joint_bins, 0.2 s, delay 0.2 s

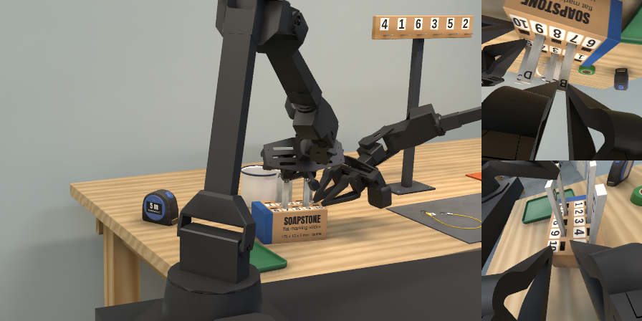R joints 45 53 59 65 48 89, 431 89 71, -11 83 -55, 99 13 0, 24. L joints 54 12 119 -84 37 113, 432 169 131, 82 -10 -57, 13 99 1, 11. Camera -803 823 498, 89 -40 -24, -40 -91 3

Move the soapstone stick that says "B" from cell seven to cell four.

128 128 128 128 128 128 93 128 119 124 140 130 110 24
